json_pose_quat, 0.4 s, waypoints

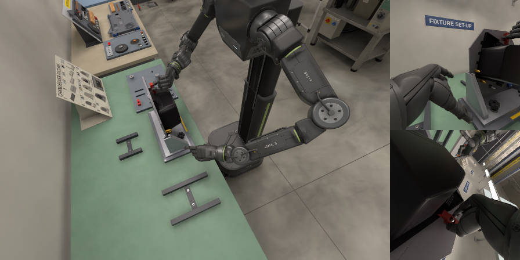R 513 38 1178, 100 3 1, -3 100 0, 5, tips 14 26 104, 13 51 106, 6 38 52, -9 35 47, -18 35 42. L 445 312 1033, 30 -73 -62, -89 2 -45, 61, tips 13 11 103, 13 -89 104, 6 -37 63, -8 -34 55, -18 -33 50. Base. Camera 522 691 1701, -13 -56 -82, -92 38 -11
{"right": {"position": [0.513, 0.038, 1.178], "rotation": [0.710, -0.010, 0.704, 0.013], "gripper": 0.005, "thumb": [0.014, 0.026, 0.104], "index": [0.013, 0.051, 0.106], "middle": [0.006, 0.038, 0.052], "ring": [-0.009, 0.035, 0.047], "little": [-0.018, 0.035, 0.042]}, "left": {"position": [0.445, 0.312, 1.033], "rotation": [0.122, 0.561, -0.702, 0.421], "gripper": 0.061, "thumb": [0.013, 0.011, 0.103], "index": [0.013, -0.089, 0.104], "middle": [0.006, -0.037, 0.063], "ring": [-0.008, -0.034, 0.055], "little": [-0.018, -0.033, 0.050]}, "base": [0.000, 0.000, 0.000]}

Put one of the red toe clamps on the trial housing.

{"right": {"position": [0.524, 0.039, 1.179], "gripper": 0.000, "thumb": [0.016, 0.046, 0.097], "index": [0.017, 0.031, 0.097], "middle": [0.006, 0.037, 0.053]}, "left": {"position": [0.444, 0.312, 1.033], "thumb": [0.013, 0.010, 0.103], "index": [0.014, -0.089, 0.104], "ring": [-0.009, -0.034, 0.055]}}
